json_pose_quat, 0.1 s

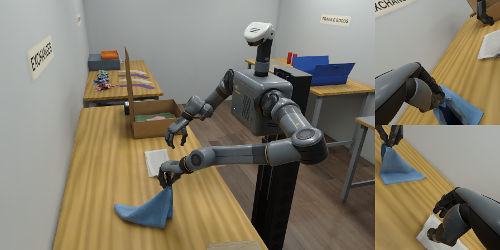R 422 -75 189, 1 2 -100, 98 19 1, 34, tips 17 21 123, 26 72 125, 6 72 124, -15 72 121. L 522 213 180, 18 -17 -97, -73 64 -25, 0, tips 17 -39 123, 23 -47 124, 6 -52 125, -13 -47 121. Base. Camera 691 1153 860, -23 -88 -41, -97 25 1
{"right": {"position": [0.422, -0.075, 0.189], "rotation": [0.004, -0.637, -0.771, -0.009], "gripper": 0.034, "thumb": [0.017, 0.021, 0.123], "index": [0.026, 0.072, 0.125], "middle": [0.006, 0.072, 0.124], "ring": [-0.015, 0.072, 0.121]}, "left": {"position": [0.522, 0.213, 0.180], "rotation": [0.049, -0.410, 0.904, -0.115], "gripper": 0.000, "thumb": [0.017, -0.039, 0.123], "index": [0.023, -0.047, 0.124], "middle": [0.006, -0.052, 0.125], "ring": [-0.013, -0.047, 0.121]}, "base": [0.000, 0.000, 0.000]}

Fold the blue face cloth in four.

{"left": {"position": [0.505, 0.226, 0.159], "rotation": [0.049, -0.410, 0.904, -0.110], "thumb": [0.022, -0.072, 0.106], "index": [0.022, -0.029, 0.115], "middle": [0.006, -0.039, 0.119]}}
